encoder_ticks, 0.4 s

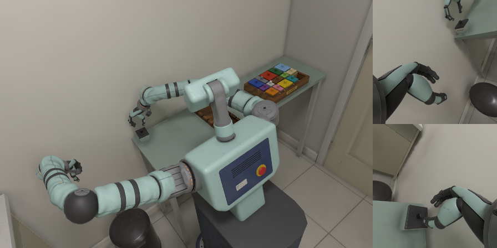R joints 109 18 -73 62 100 -66 39, 600 155 110, 0 0 -100, 64 76 0, 36, tips 13 15 104, 20 64 105, 6 64 105. L joints 51 124 -54 98 158 -52 -30, 458 513 142, 0 -1 -100, -92 39 0, 35, tips 13 -15 104, 20 -63 105, 5 -64 105. Torso joints 153. Base. Camera -398 410 978, 65 -35 -68, -57 -81 -13
3286,2257,1212,2758,3181,1294,2487,36,13,15,104,20,64,105,6,64,105,2630,3460,1434,3163,3846,1460,1711,35,13,-15,104,20,-63,105,5,-64,105,153,0,0,2048

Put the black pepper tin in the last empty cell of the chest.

3271,2254,1206,2764,3161,1309,2490,36,13,16,104,20,63,105,6,64,105,2630,3460,1434,3164,3846,1460,1711,36,13,-15,105,20,-63,105,5,-64,105,153,0,0,2048
